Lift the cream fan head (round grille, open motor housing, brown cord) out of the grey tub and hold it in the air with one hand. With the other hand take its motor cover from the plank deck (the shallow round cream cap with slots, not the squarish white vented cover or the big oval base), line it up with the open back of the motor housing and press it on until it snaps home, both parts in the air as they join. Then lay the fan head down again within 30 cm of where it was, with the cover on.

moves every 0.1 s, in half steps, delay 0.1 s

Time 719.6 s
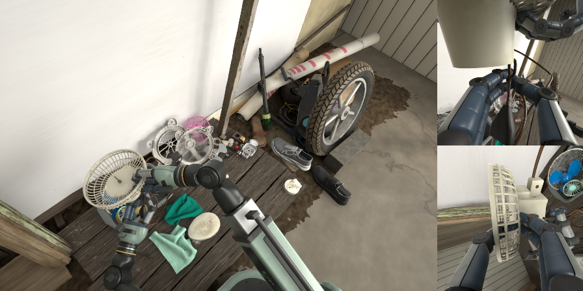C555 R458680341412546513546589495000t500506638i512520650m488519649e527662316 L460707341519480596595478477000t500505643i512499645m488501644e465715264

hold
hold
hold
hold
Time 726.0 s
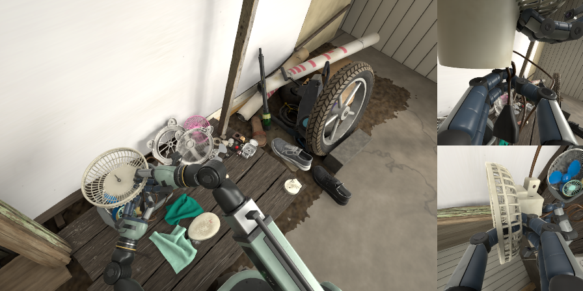C555 R458680341412547513546589495000t500506638i512518649m488518649e527662316 L460706344519480596595479477000t500505643i512499645m488501644e464715267

L501500494t500493495i500503496m500500497
L502500492t500510502i500486501m500484502
L502500492t500516503i500483502m500480503
L502498492t500519504i500482502m500478503
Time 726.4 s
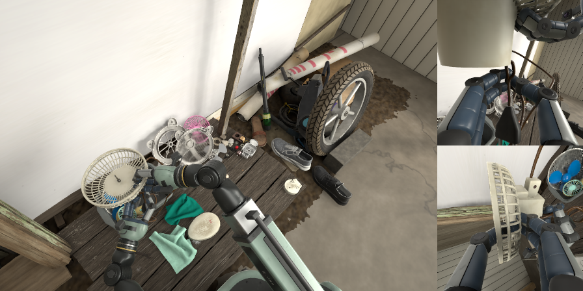C555 R458681341412546513546589495000t500507638i512519649m488518649e527663316 L460706343519480596595479477005t500512644i512489646m488490645e465715266

R502494500501500502500 Lt500510502i500491501m500486502
Lt500503500i500497500m500496500
Lt500499500m500501500
Li500501500m500503500
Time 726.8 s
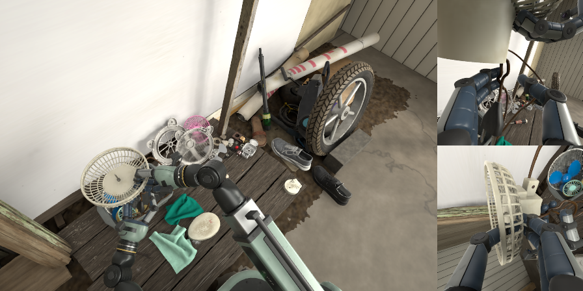C555 R458680341412546513546589495000t500506638i512519649m488518649e527663317 L460706342519480596595479477025t500521645i512480646m488478647e465715265

hold
Rt500522482i500466483
R500496498
hold
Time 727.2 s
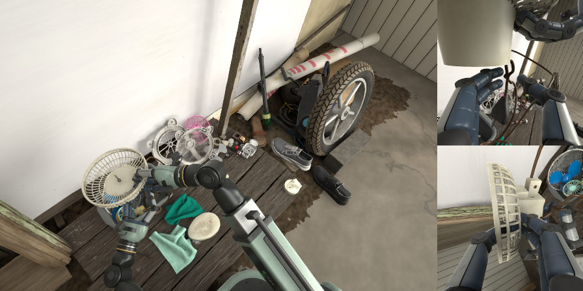C555 R458680341412546513546589495000t500506638i512519649m488518649e527663316 L460706342519480596595479477022t500520646i512481646m488481647e465715265

L500500500
L502504499
L502508499
L505510497
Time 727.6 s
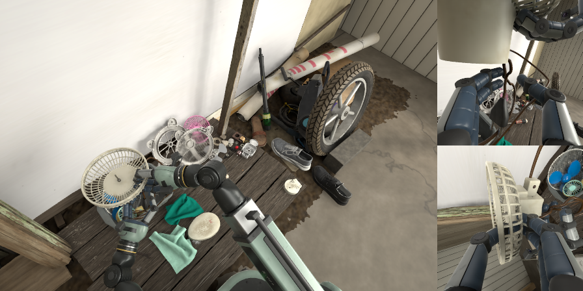C555 R458681341412546513546589495000t500506638i512519649m488518649e527663316 L460707342519480596595479477022t500520646i512481646m488481647e465715265

L505510497
L505510497
L505508497
L502506499
